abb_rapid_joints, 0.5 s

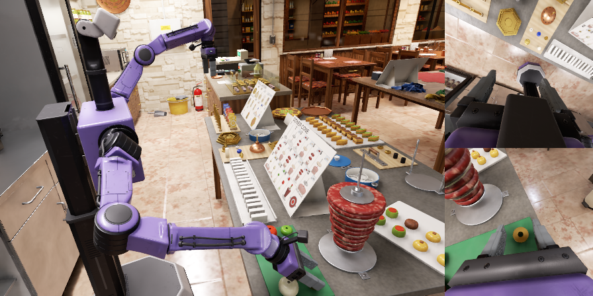R joints 127 107 36 94 40 33 31, 488 -660 55, 69 -32 -65, -42 -91 0, 56. L joints 146 11 7 44 32 -127 42, 577 318 457, 0 0 -100, 0 -100 0, 94. Torso joints 697. Base. Camera 85 -1065 693, 33 85 -42, 92 -39 -6
T_ROB_R: MoveAbsJ [127.4,106.9,36.1,93.6,39.6,32.9,30.7], vmax, fine, tool0;
T_ROB_R: g_MoveTo 56.2;
T_ROB_L: MoveAbsJ [145.6,10.8,7.5,44.5,31.6,-126.8,42.4], vmax, fine, tool0;
T_ROB_L: g_MoveTo 94.0;
Set_torso [696.6];
Set_base [0.0,0.0,0.0];

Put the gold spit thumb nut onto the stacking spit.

T_ROB_R: MoveAbsJ [130.8,105.3,28.7,91.1,36.9,28.6,37.0], vmax, fine, tool0;
Set_base [0.0,0.1,0.0];
